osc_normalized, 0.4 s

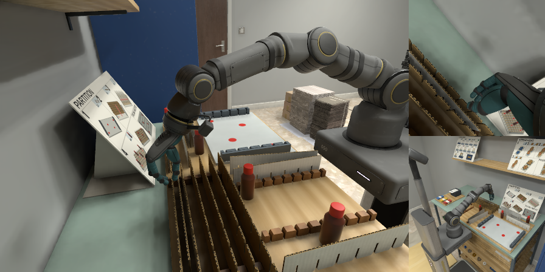R 676 88 97, -16 -1 -99, 99 6 -16, 8, tips 13 29 105, 18 50 105, 3 50 106. Base. Camera 662 514 402, -15 -89 -44, -98 19 -5

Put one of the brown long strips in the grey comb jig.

[0.003, -0.014, -0.072, 0.000, 0.000, 0.000, 0.85, 0.000, 0.000, 0.000, 0.000, 0.000, 0.000, 0.000, 0.000, 0.000, 0.000, 0.000, 0.000]
